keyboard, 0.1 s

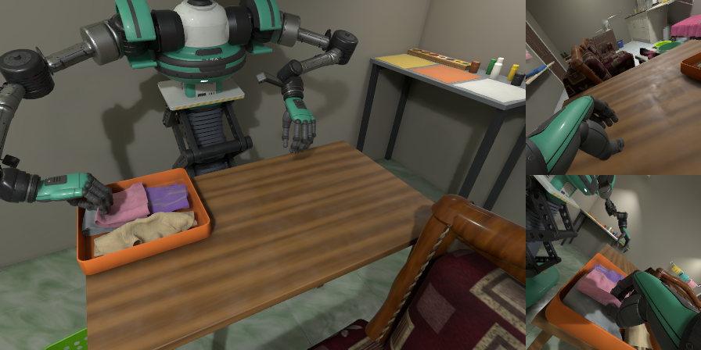R -385 494 586, 37 91 18, 82 -41 41, 2, tips 16 42 122, 20 58 125, 4 59 125, -13 55 122, -28 58 109. L 81 450 809, -18 96 -24, -45 13 88, 30, tips 14 -24 124, 21 -69 125, 4 -70 126, -13 -70 122, -27 -71 109. Base. Camera 541, 0 56 83, 100 -1 0

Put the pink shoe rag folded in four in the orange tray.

R> a1 s1 k1 j1 x2 L> x1
